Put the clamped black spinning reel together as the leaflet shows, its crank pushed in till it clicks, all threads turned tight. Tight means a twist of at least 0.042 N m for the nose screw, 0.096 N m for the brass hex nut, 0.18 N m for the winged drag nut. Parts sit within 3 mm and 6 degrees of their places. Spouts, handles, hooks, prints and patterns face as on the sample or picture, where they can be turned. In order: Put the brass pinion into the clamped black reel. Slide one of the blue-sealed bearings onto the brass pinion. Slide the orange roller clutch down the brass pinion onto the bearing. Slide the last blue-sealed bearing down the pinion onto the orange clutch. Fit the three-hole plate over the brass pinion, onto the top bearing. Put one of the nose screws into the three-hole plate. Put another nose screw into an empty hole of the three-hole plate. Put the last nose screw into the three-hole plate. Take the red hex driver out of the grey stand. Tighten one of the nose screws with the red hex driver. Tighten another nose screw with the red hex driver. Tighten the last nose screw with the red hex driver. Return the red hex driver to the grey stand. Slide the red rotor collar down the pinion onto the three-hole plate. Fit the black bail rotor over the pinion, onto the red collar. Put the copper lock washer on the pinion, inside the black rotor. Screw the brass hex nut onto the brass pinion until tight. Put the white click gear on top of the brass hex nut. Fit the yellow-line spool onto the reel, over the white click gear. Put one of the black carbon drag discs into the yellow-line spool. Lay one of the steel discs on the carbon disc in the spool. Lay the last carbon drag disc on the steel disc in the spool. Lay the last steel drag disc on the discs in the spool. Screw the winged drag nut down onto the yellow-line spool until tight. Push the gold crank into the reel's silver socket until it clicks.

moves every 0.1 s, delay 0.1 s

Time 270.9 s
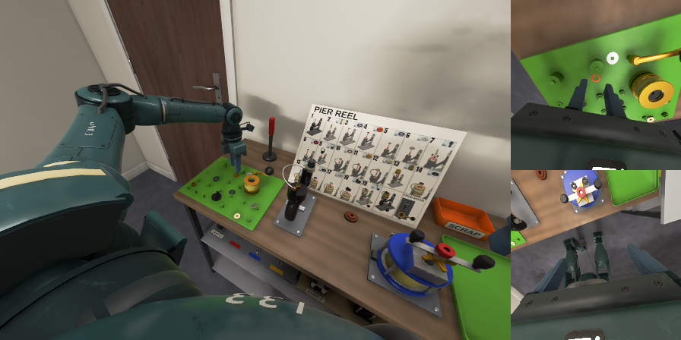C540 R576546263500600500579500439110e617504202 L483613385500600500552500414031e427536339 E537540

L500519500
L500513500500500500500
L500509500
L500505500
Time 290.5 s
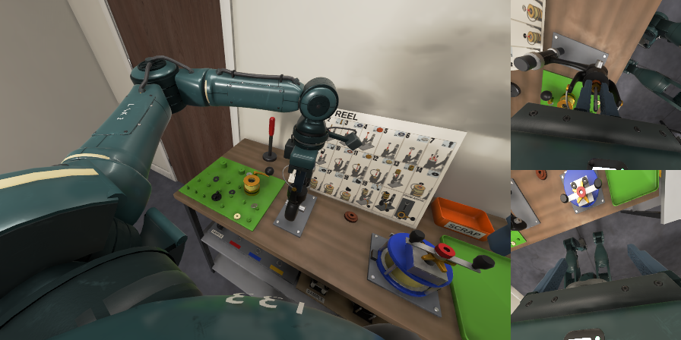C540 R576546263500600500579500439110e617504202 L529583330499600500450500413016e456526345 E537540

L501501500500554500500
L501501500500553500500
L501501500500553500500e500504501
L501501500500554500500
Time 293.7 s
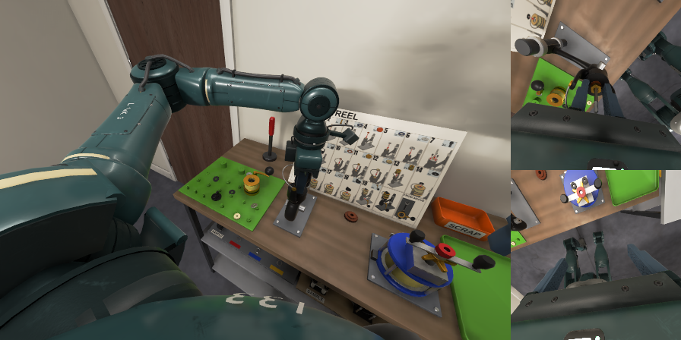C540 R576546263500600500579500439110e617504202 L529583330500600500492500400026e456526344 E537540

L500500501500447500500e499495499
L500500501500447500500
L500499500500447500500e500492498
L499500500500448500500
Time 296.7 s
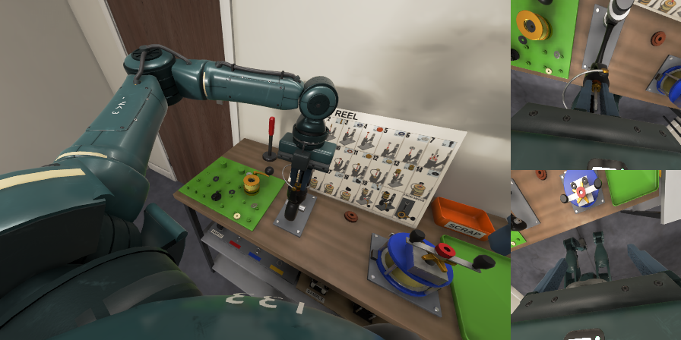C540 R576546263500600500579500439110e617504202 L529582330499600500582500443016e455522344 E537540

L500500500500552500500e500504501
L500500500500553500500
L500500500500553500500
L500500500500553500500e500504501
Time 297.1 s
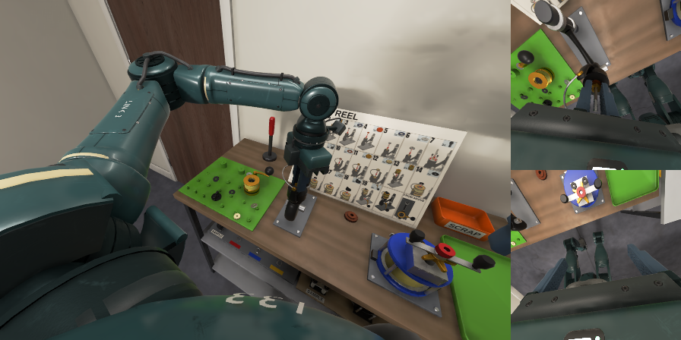C540 R576546263500600500579500439110e617504202 L529582330500600500516500401016e455525344 E537540

L499500500500553500500
L499500500500553500500
L499500500500552500500e500502500
L500500500500553501500
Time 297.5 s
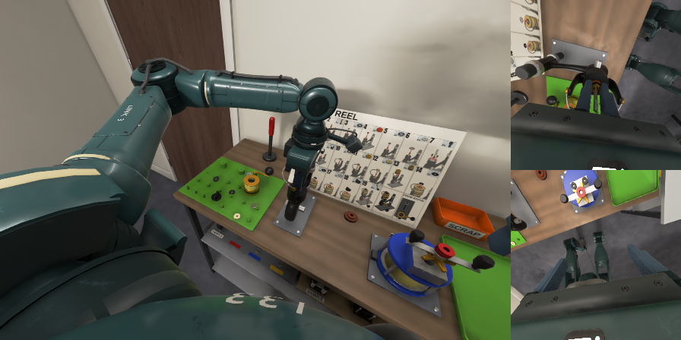C540 R576546263500600500579500439110e617504202 L529583329500600500440500420016e455528345 E537540

L500500500500553501500
L500500500500553500500
L500500501500552500500e499504501
L500500501500553500500
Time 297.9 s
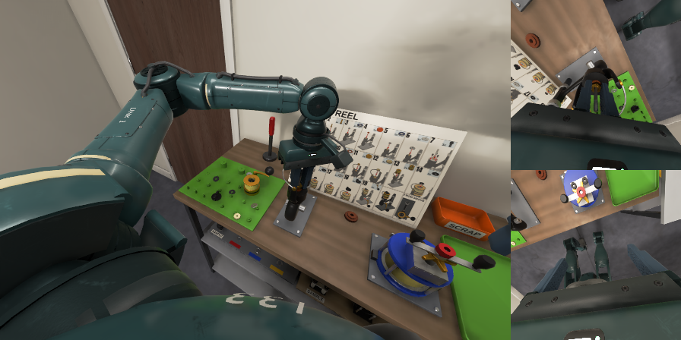C540 R576546263500600500579500439110e617504202 L529582329499600500401499488016e456529345 E537540

L500500501500553500500e500502500
L500500501500553500500
L500501501500553500500
L500501501500554500500e501501500
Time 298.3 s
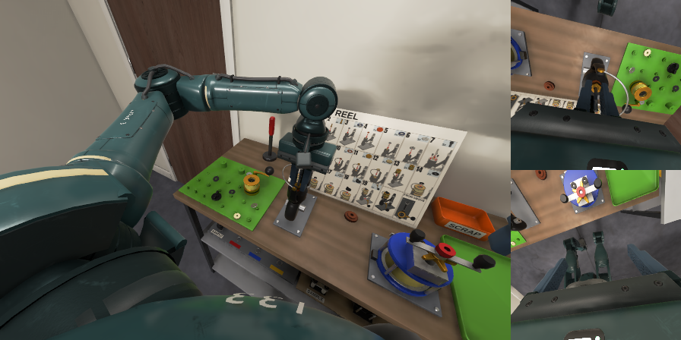C540 R576545263500600500579500439110e617504202 L529582329500600500422500563016e455530345 E537540

L501501501500553500500
L501501501500549500510
L501501500500530500500
L500501500500511501500
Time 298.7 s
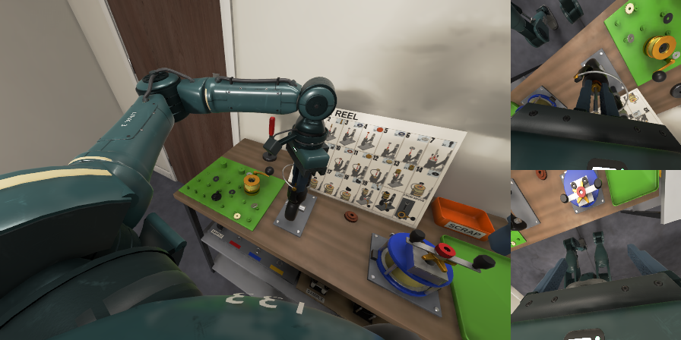C540 R576546263500600500579500439110e617504202 L529582330500600500490500599020e455532345 E537540

hold
L500500500500496500500
L500500500500477500500
L500499499500457500500e500494499
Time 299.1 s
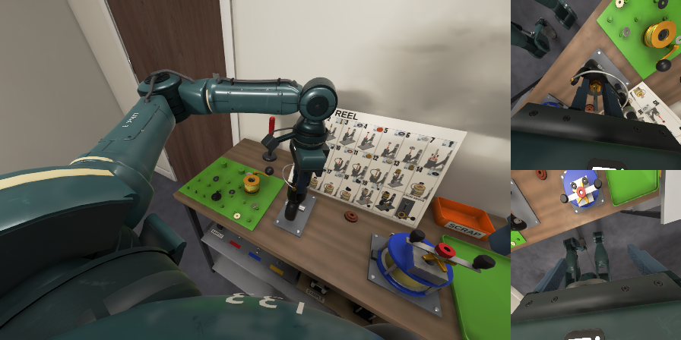C540 R576546263500600500579500439110e617504202 L529583330499600500497500600026e456532345 E537540

L500499499500448500500
L500500500500448500500
L500501500500447500500
L500500500501447500500e501494499
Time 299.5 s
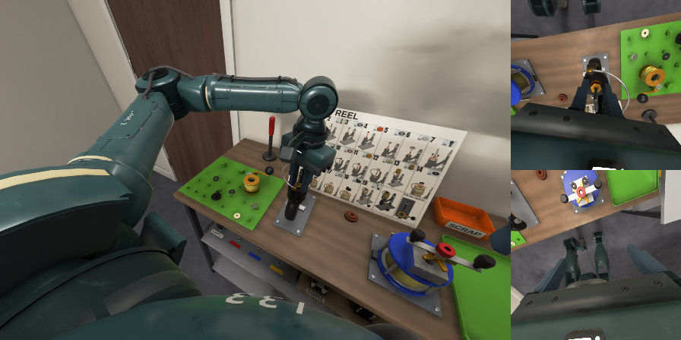C540 R576545263500600500579500439110e617504202 L529582330499600500432500574026e455531345 E537540

L500500500501447500500
L501500500500448500500
L500500500500447500500e501495499
L500500500500447500500
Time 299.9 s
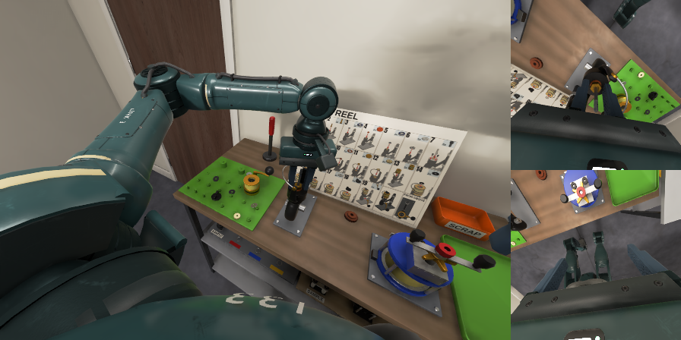C540 R576545263500600500579500439110e617504202 L529582330499600500400499502026e456529345 E537540

L500500500500447500500
L500500500500447500500e500494499
L500500500500447500500
L500499500500448500500
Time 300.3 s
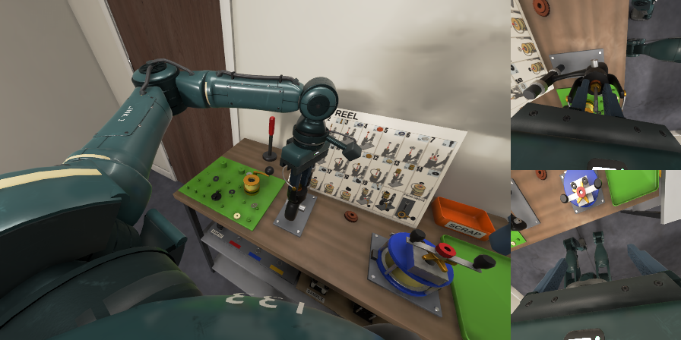C540 R576545263500600500579500439110e617504202 L529583330499600500429499429026e455527345 E537540

L500500500500448500500
L500500501500447500500e499494499
L500500500500447500500
L501500500500447500500
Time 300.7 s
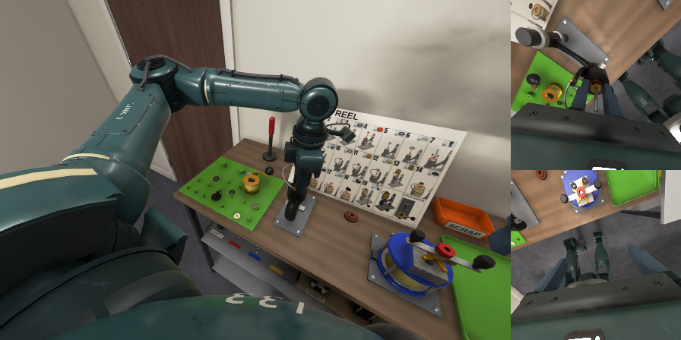C540 R576546263500600500579500439110e617504202 L529583330499600499502499400026e455525344 E537540

L500500500500447500500e501494498
L500500501500448500500
L500500500500447500500
L500500500500447500500
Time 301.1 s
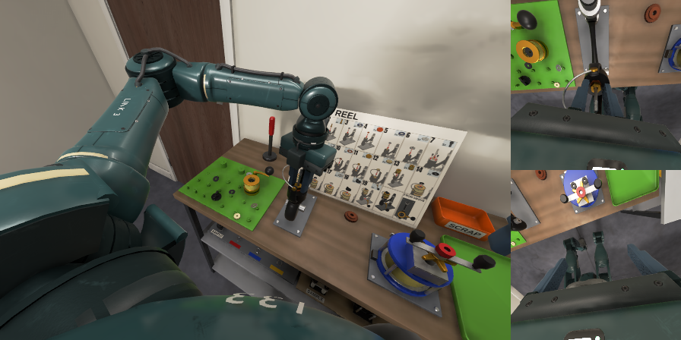C540 R576546263500600500579500439110e617504202 L529583330499600499573500432026e455523344 E537540

L500500500501448500500e500492498
L499500500501448500500
L500499500500447500500
L500500500499451500500e501493498
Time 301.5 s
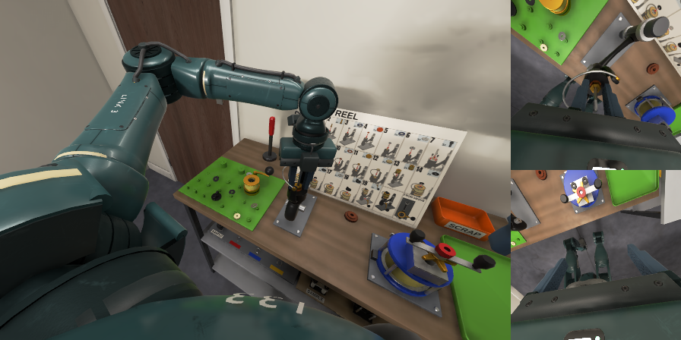C540 R576545263500600500579500439110e617504202 L529583330499600500600500506026e455520343 E537540

L500500500500470500500
hold
L500500500500498500500
hold
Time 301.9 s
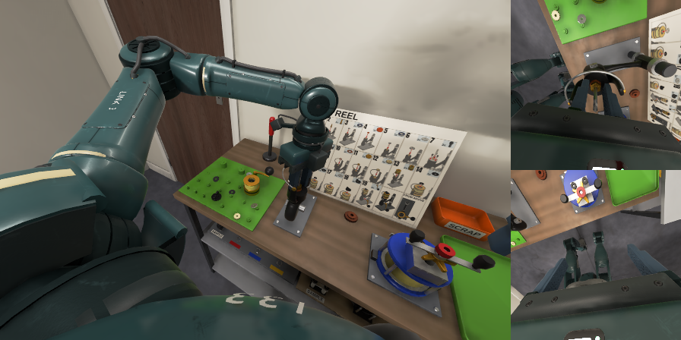C540 R576546263500600500579500439110e617504202 L529583330499600500586501550026e455519343 E537540

hold
L500500500500501500474
hold
hold
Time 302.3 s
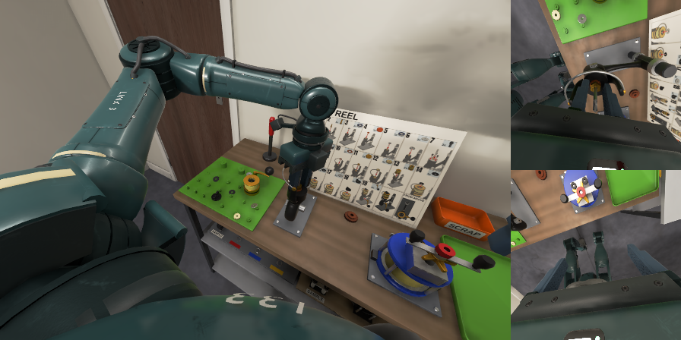C540 R576546263500600500579500439110e617504202 L529583330499600500586501551026e455519343 E537540

hold
L500500500500503499500
L500500500500522499500
L501500500500542500500
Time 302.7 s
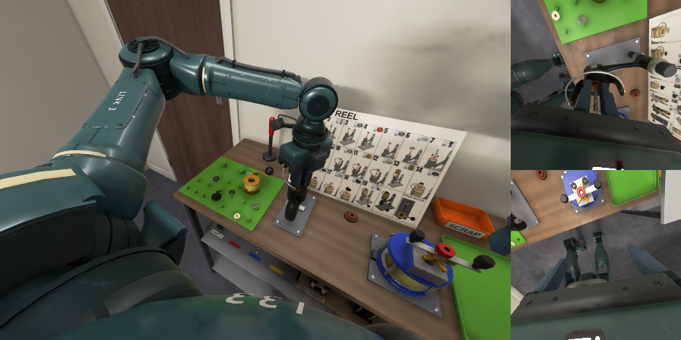C540 R576546263500600500579500439110e617504202 L529583330500600500587500549016e455519343 E537540

L501500500500551500500
L500500500500553500500e500504501
L500500500500553500500
L500500500500554500500
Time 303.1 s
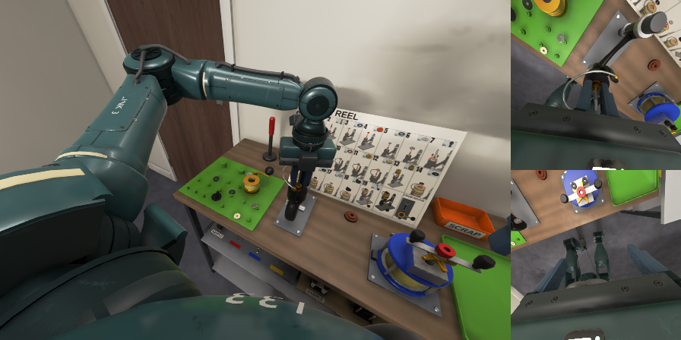C540 R576546263500600500579500439110e617504202 L529583330500600500598500480016e455521343 E537540

L500500500500554500500
L500500500500552500500e500504501
L500501500500553500500
L500501500500553500500
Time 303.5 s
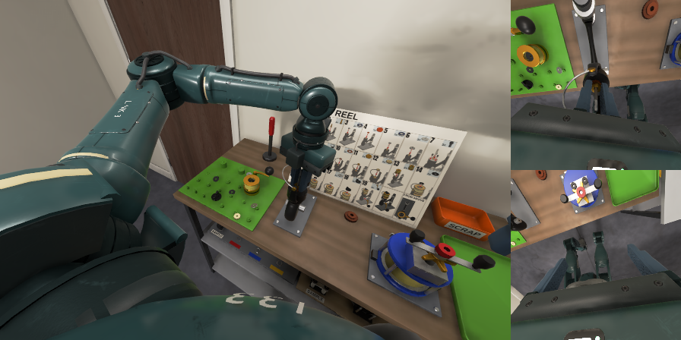C540 R576546263500600500579500439110e617504202 L529583330500600500553500415016e455524344 E537540

L500501500500553500500e499504501
L500501500500553500500
L500501500500553500500
L500501500500553500500e499504501
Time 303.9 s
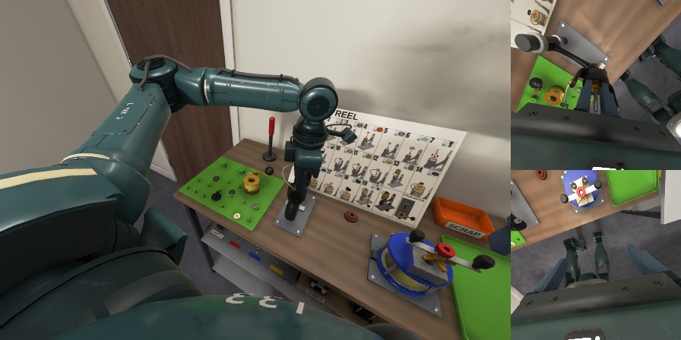C540 R576546263500600500579500439110e617504202 L529583330500600500475500403016e455526345 E537540

L500501500500552500500
L500501500500553500500
L500501500500554500500e501502500
L500501500500553500500
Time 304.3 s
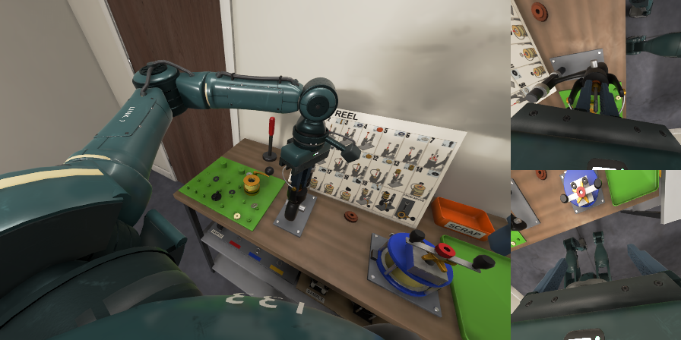C540 R576546263500600500579500439110e617504202 L529583329499600500413499451016e455529345 E537540

L500501500500553500500
L500501501500553500500
L500501501500553500500e499503501
L500501501500552500500
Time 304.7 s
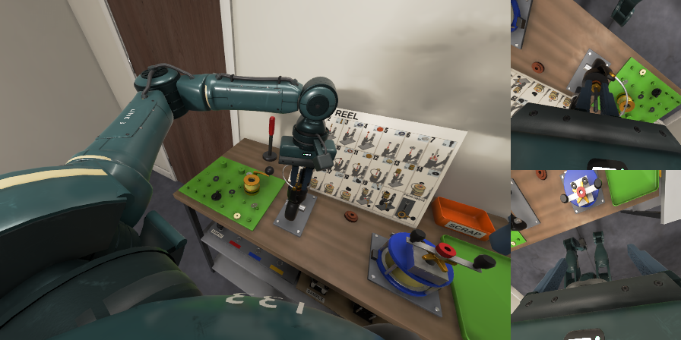C540 R576545263500600500579500439110e617504202 L529582329499600500404500529016e455530345 E537540

L500501501500553500500
L500501500500553500500e501502500
L500501500500553500500
L500501500500550500510
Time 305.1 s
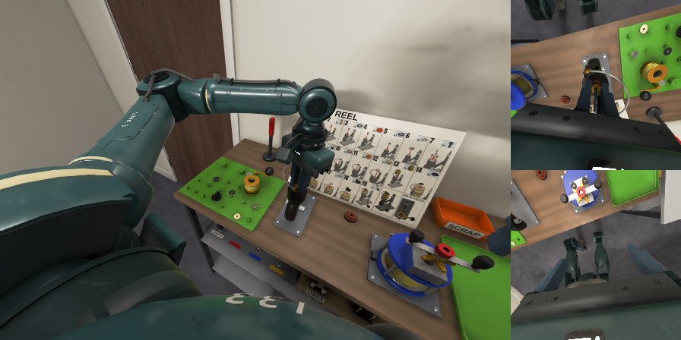C540 R576546263500600500579500439110e617504202 L529583330500600500454500589016e455532345 E537540

L501501500500530500500
L501501500500511500500
hold
L500499500500496500500
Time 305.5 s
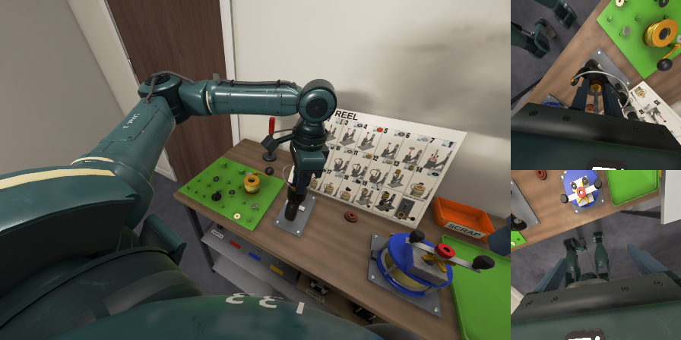C540 R576546263500600500579500439110e617504202 L529583330500600500501500600026e456533346 E537540

L500499500500477500500
L500500500500458500500e500494499
L500500500500449500500
L500500500500447500500
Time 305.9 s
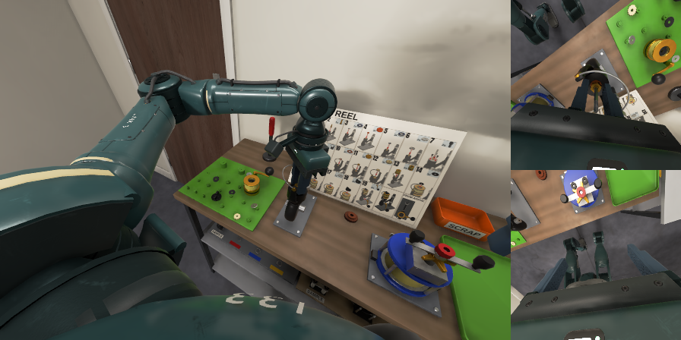C540 R576546263500600500579500439110e617504202 L529583329500600500468500595026e455532345 E537540

L500500500500447500500
L500500500500447500500e500494499
L500500500500447500500
L500500499500447500500
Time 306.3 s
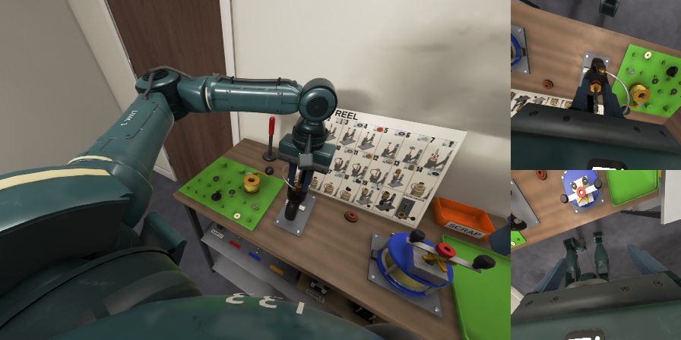C540 R576545263500600500579500439110e617504202 L529583330500600500409500542026e455530345 E537540

L500500500500447500500
L500500500500447500500e501494499
L500500500500447500500
L500500500500448500500
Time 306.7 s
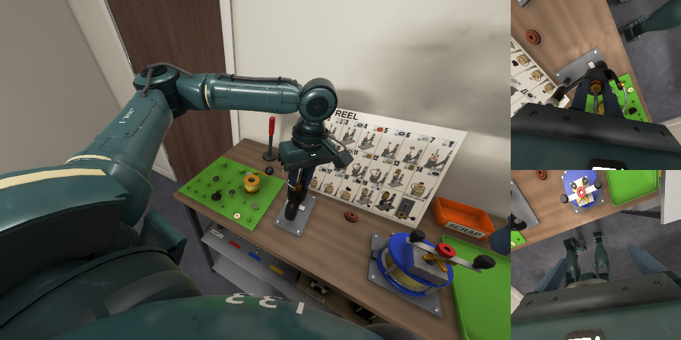C540 R576546263500600500579500439110e617504202 L529583329500600500407499464026e455529345 E537540

L500500501500447500500e501496499
L500500501500447500500
L500500500500448500500e500495499
L500500500500448500500
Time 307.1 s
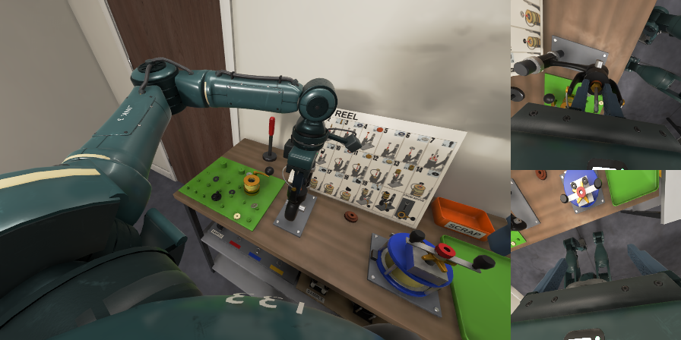C540 R576546263500600500579500439110e617504202 L529583330500600500462500408026e455527345 E537540

L501500500500447500500e500494499
L500500500500447500500
L500500500500447500500
L500500500500447500500e499495499
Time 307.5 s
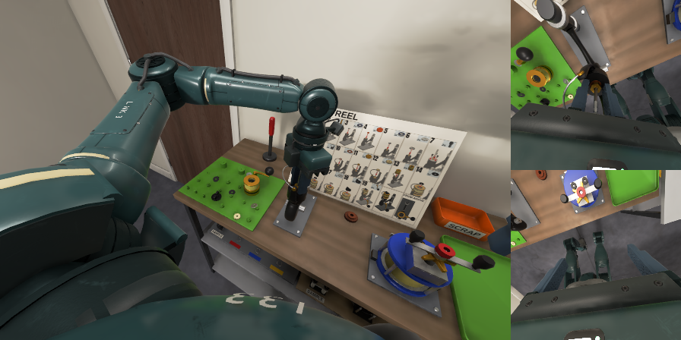C540 R576546263500600500579500439110e617504202 L529583330499600500539500408026e455525344 E537540

L500500500500447500500
L500500500500447500500e499492498
L500500500500447500500
L500499501500447499500
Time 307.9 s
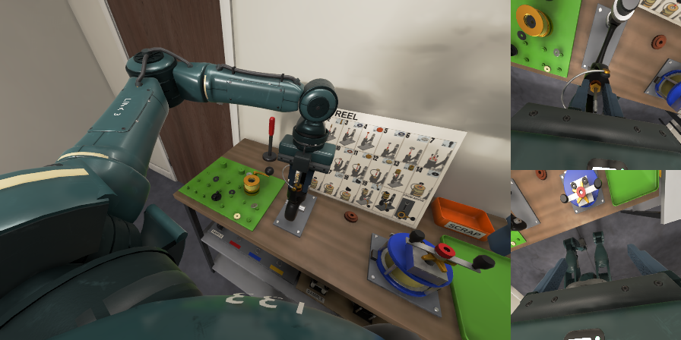C540 R576546263500600500579500439110e617504202 L529583330499600500594501465026e455522344 E537540

L500500500500447499500
L499500500500451500500e500493498
L499500500500470500500
L500500500500490500500
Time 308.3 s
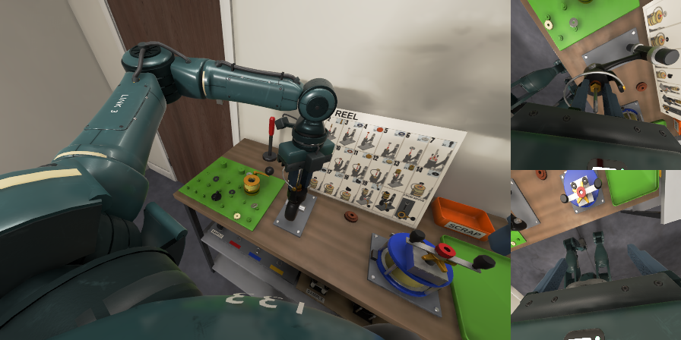C540 R576546263500600500579500439110e617504202 L529583330500600500591500542026e455520343 E537540

hold
L500500500500500500500
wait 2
L500499500
L500498500500500500474
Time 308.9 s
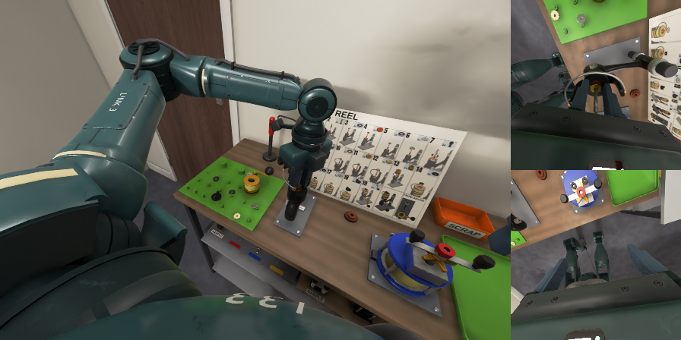C540 R576546263500600500579500439110e617504202 L529583330500600500587500550026e455519343 E537540

hold
hold
hold
L500500500500504500500
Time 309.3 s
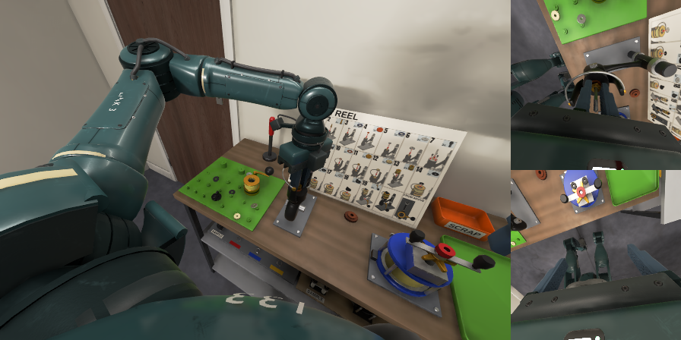C540 R576546263500600500579500439110e617504202 L529583330500600500587500550016e455519343 E537540

L501500500500523500500
L501500500500542500500
L501500500500551500500e500504501
L501500500500552500500
